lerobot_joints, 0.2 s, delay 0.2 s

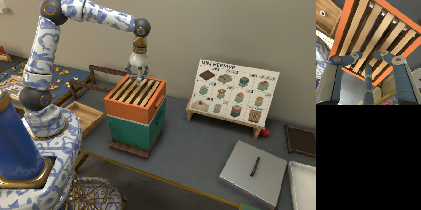R joints 25 29 -60 93 30 80 19, 236 -394 378, 6 12 -99, -35 -93 -14, 32, tips 0 -24 147, 20 12 146, -21 12 147. Torso joints 584. Base. Camera -601 -478 884, 78 -1 -62, -1 -100 0
{"j1.pos": 25.5, "j2.pos": 29.1, "j3.pos": -60.5, "j4.pos": 93.4, "j5.pos": 29.7, "j6.pos": 80.2, "j7.pos": 19.1, "grip.pos": 23, "thumb_x.pos": 0.0, "thumb_y.pos": -24.4, "thumb_z.pos": 146.9, "index_x.pos": 20.4, "index_y.pos": 11.9, "index_z.pos": 146.4, "middle_x.pos": -20.7, "middle_y.pos": 12.0, "middle_z.pos": 146.5, "t1.pos": 584.0, "forward.pos": 0.0, "left.pos": 0.0, "turn_left.pos": 0.0}

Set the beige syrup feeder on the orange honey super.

{"j1.pos": 25.6, "j2.pos": 29.2, "j3.pos": -60.4, "j4.pos": 93.3, "j5.pos": 29.8, "j6.pos": 80.2, "j7.pos": 19.0, "grip.pos": 23, "thumb_x.pos": 0.0, "thumb_y.pos": -24.5, "thumb_z.pos": 147.1, "index_x.pos": 20.8, "index_y.pos": 12.0, "index_z.pos": 146.5, "middle_x.pos": -20.9, "middle_y.pos": 12.0, "middle_z.pos": 146.2, "t1.pos": 584.0, "forward.pos": -14.6, "left.pos": -17.7, "turn_left.pos": 0.0}
